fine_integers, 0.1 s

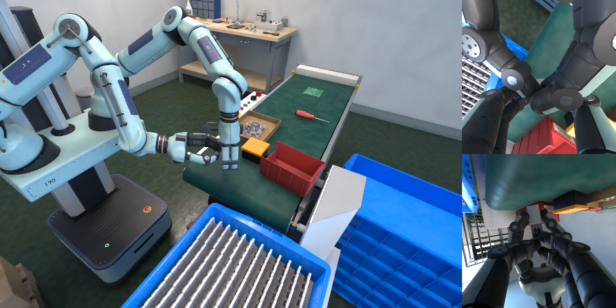R 657 193 893, 78 59 -19, -56 81 18, 0, tips 0 -8 176, 15 9 179, -15 6 176. L 686 210 845, 4 -3 -100, -60 80 -4, 17, tips 0 21 177, 15 -19 178, -15 -19 177. Camera 998 -307 1381, -39 67 -64, 85 53 3
65730,19277,89321,-4103,17544,5984,0,0,-770,17573,1517,906,17855,-1517,557,17623,68566,20988,84472,-9789,29579,-606,1736,0,2097,17677,1517,-1865,17759,-1517,-1913,17750

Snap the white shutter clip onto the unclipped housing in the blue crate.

65739,19325,89553,-4103,17544,5988,0,0,-42,17216,1517,91,17513,-1517,159,17426,68572,20973,84482,-9791,29577,-597,254,0,-301,16578,1517,-163,17058,-1517,-212,17050
